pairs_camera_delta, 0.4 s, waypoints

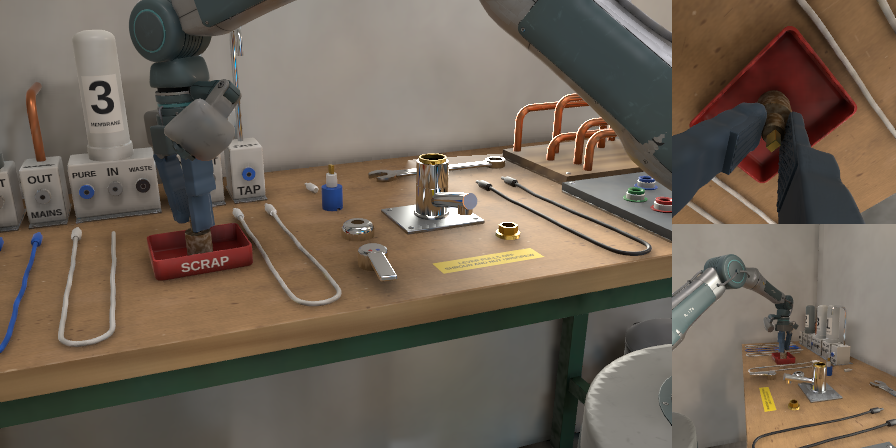R -183 -5 882, 8 95 32, 78 14 -61, 16. Camera 360, -3 -94 -35

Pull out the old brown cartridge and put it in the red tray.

position x=+0 y=+0 z=+0 grip=+15
